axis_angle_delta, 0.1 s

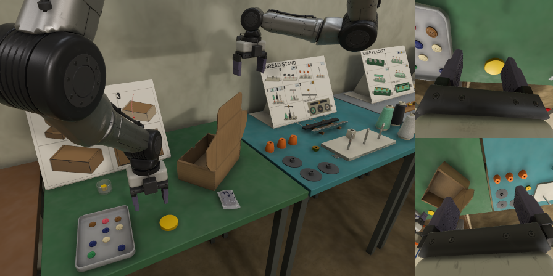R 350 -201 299, 0 0 -100, 0 -100 0, 94. L 105 271 60, 0 0 -100, -11 -99 0, 66. Base. Camera -447 379 541, 78 -40 -48, -45 -89 0

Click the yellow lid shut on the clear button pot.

right position: 0.0 0.0 0.0
left position: -3.8 -2.3 0.0; rotation: -0.35 0.91 0.24 0.1
base: 0.0 0.0 0.0
